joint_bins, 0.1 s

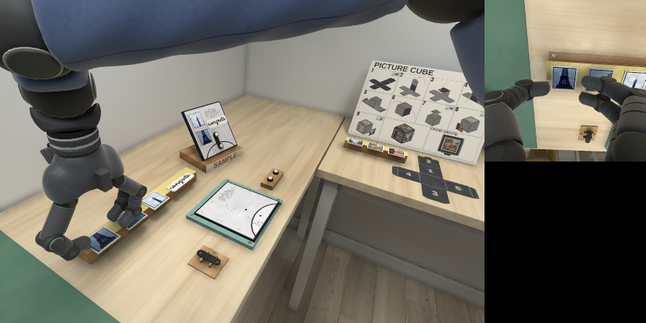R joints -34 142 28 90 -69 39 -126, 798 -487 50, 2 -1 -100, -30 -95 0, 47, tips 0 -36 158, 15 34 160, -15 34 160. Torso joints 315. Base. Camera 517 -213 415, 12 -84 -52, -98 -18 7

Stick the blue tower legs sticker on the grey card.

127 127 128 129 129 127 129 80 128 128 128 128 128 128 128 128 128 128 128 128 128
